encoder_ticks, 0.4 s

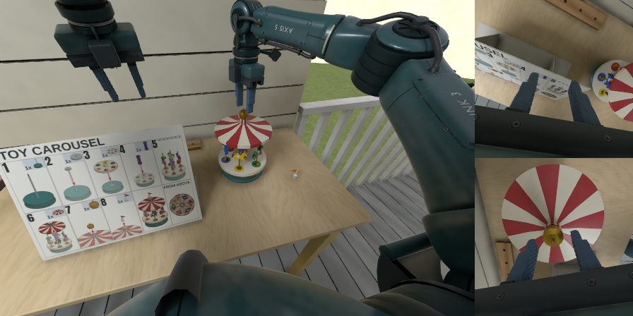R joints 111 20 -102 56 -71 97 109, 583 -160 278, 0 0 -100, -96 -28 0, 48. L joints 120 26 -94 80 101 -98 -114, 529 129 361, 25 6 -97, 22 -97 0, 44. Torso joints 384. Base. Head -14 42. Camera 111 -20 498, 72 -18 -67, -24 -97 0
3312,2277,886,2691,1240,3153,3287,48,3414,2343,983,2954,3199,932,754,44,384,0,0,2048,1889,2526

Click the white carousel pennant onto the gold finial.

3342,2428,878,2860,1231,3149,3376,34,3413,2344,983,2954,3199,932,753,44,383,0,0,2048,1889,2526
